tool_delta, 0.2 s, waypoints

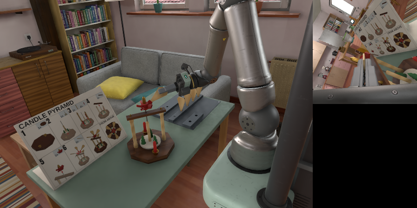R -9 396 823, -95 17 -26, -2 82 58, 2. Base. Camera 642, -4 48 88, 100 7 0

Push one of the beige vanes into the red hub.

R500501499499503502499 B500500500
